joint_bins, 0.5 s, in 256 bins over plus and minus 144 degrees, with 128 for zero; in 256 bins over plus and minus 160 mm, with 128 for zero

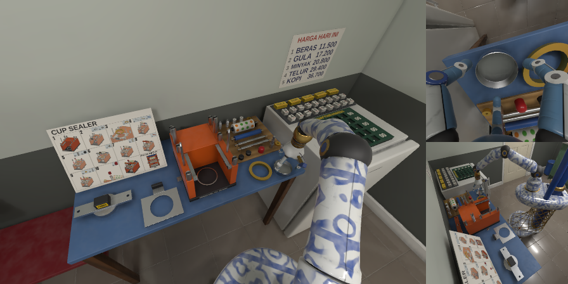R joints 5 59 8 67 -3 54 -84, 651 13 808, 1 8 -100, 8 99 8, 100, tips 0 -56 146, 51 29 147, -51 29 147. Torso joints 515. Base. Camera 16 176 1541, 66 21 -72, 31 -95 0

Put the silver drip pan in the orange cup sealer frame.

128 130 128 128 128 126 128 155 128 128 128 124 125 128 132 125 128 128 128 128 128
